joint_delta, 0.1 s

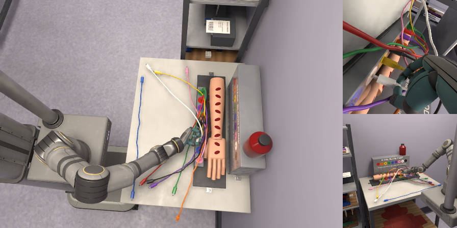R joints 36 54 43 115 138 38 95, 589 123 898, 92 -3 -39, 7 99 9, 0, tips 14 31 91, 16 46 92, 6 38 53. Torso joints 552. Base. Camera 482 -152 1901, -3 35 -94, 100 7 -1

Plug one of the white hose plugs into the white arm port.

R500508496497494503499500t502506497i501495497m500500500 B500500500
